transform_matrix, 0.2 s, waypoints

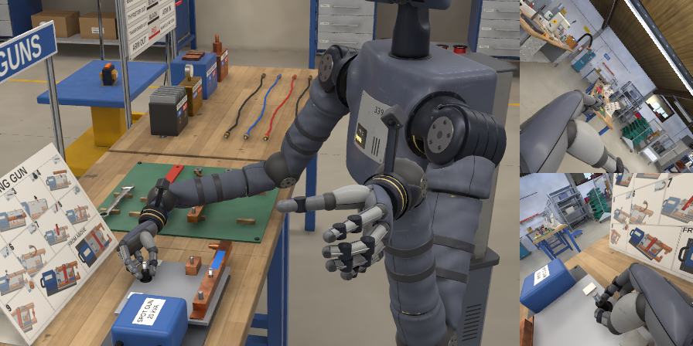R 555 -207 40, -9 86 -50, 99 12 2, 6, tips 16 31 124, 16 59 126, 6 45 63, -10 43 56, -22 41 50. L 462 489 501, 100 7 4, 8 -99 -11, 96, tips 15 12 123, 21 -106 124, 4 -106 125, -13 -107 122, -28 -104 102. Base. Camera 737 1124 872, -30 -86 -41, -95 33 -1
right matrix: -0.077 0.993 -0.092 0.555 0.491 0.118 0.863 -0.207 0.868 0.021 -0.496 0.040; gripper: 0.006; thumb: 0.016 0.031 0.124; index: 0.016 0.059 0.126; middle: 0.006 0.045 0.063; ring: -0.010 0.043 0.056; little: -0.022 0.041 0.050
left matrix: -0.027 0.078 0.997 0.462 -0.110 -0.991 0.075 0.489 0.994 -0.108 0.035 0.501; gripper: 0.096; thumb: 0.015 0.012 0.123; index: 0.021 -0.106 0.124; middle: 0.004 -0.106 0.125; ring: -0.013 -0.107 0.122; little: -0.028 -0.104 0.102
base: 0.000 0.000 0.000

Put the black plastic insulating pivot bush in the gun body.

right matrix: -0.077 0.993 -0.092 0.555 0.492 0.118 0.862 -0.206 0.867 0.021 -0.498 0.040; gripper: 0.009; thumb: 0.016 0.028 0.124; index: 0.016 0.062 0.126; middle: 0.006 0.044 0.063; ring: -0.010 0.042 0.056; little: -0.021 0.041 0.051
left matrix: -0.027 0.078 0.997 0.462 -0.110 -0.991 0.075 0.489 0.994 -0.108 0.036 0.501
